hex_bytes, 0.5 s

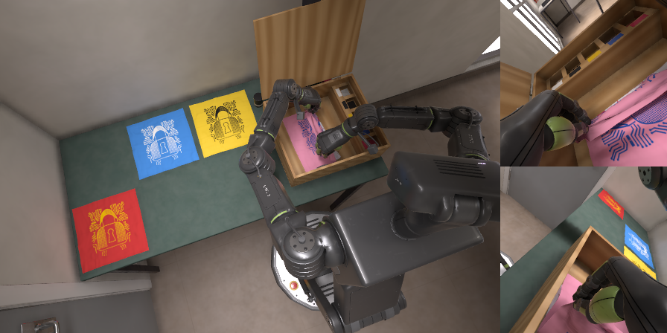R 246 1102 423, -1 100 0, -93 -1 -36, 0, tips 16 41 124, 22 49 125, 6 49 126, -12 47 122, -28 49 109. L 194 1118 611, 1 100 0, -94 1 -33, 0, tips 15 -58 121, 22 -66 126, 3 -62 124, -13 -59 121, -27 -60 109. Base. Camera 1194, -3 95 32, 100 3 0

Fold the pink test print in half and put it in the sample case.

7FC958937800800800FFF80080080080080080080080080080080080080080080080591E8CD800800800FFF800800800800800800800800800800800800800800800800800800
